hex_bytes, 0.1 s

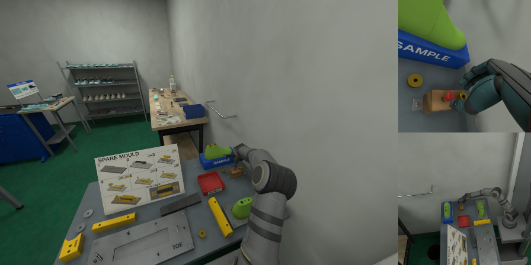R 236 609 632, 0 100 0, 36 0 93, 29, tips 13 18 104, 18 60 105, 4 60 105. Base. Camera 722, 0 51 86, 100 0 0

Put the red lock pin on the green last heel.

7FF7FF841800800800A20800800800800800800800800800800800800
